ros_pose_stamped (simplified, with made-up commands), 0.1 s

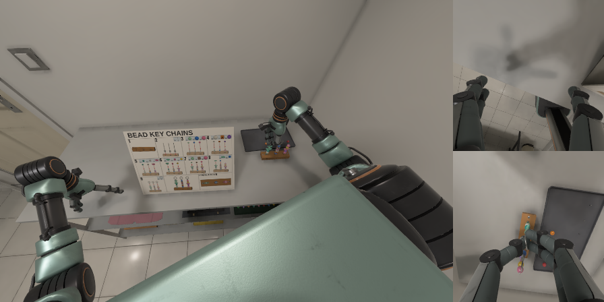R 434 -424 925, -1 0 -100, 99 -15 -1, 0, tips 0 -6 144, 12 3 145, -12 5 146. L 522 340 876, 0 0 -100, 0 -100 0, 126, tips 0 75 145, 12 -74 147, -12 -74 147. Base. Camera 119 -33 1486, 52 -26 -81, -44 -90 0
right_pose: {position: {x: 0.4339, y: -0.4236, z: 0.9255}, orientation: {x: -0.759, y: -0.651, z: 0.002, w: 0.002}}
right_gripper: {position: 0.0000}
right_thumb: {thumb_x: 0.0000, thumb_y: -0.0058, thumb_z: 0.1445}
right_index: {index_x: 0.0115, index_y: 0.0028, index_z: 0.1454}
right_middle: {middle_x: -0.0115, middle_y: 0.0049, middle_z: 0.1464}
left_pose: {position: {x: 0.5222, y: 0.3398, z: 0.8760}, orientation: {x: -1.000, y: 0.000, z: 0.001, w: 0.001}}
left_gripper: {position: 0.1261}
left_thumb: {thumb_x: 0.0000, thumb_y: 0.0751, thumb_z: 0.1454}
left_index: {index_x: 0.0115, index_y: -0.0741, index_z: 0.1465}
left_middle: {middle_x: -0.0115, middle_y: -0.0741, middle_z: 0.1465}
base: {forward: 0.0000, left: 0.0000, turn_left: 0.000}

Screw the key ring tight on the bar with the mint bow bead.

right_pose: {position: {x: 0.4338, y: -0.4244, z: 0.9254}, orientation: {x: -0.863, y: -0.506, z: 0.000, w: -0.001}}
right_thumb: {thumb_x: 0.0000, thumb_y: 0.0031, thumb_z: 0.1402}
right_index: {index_x: 0.0115, index_y: -0.0028, index_z: 0.1431}
right_middle: {middle_x: -0.0115, middle_y: -0.0033, middle_z: 0.1430}
left_pose: {position: {x: 0.5223, y: 0.3397, z: 0.8760}, orientation: {x: -1.000, y: 0.000, z: 0.001, w: 0.001}}
base: {forward: -0.0001, left: 0.0000, turn_left: 0.000}
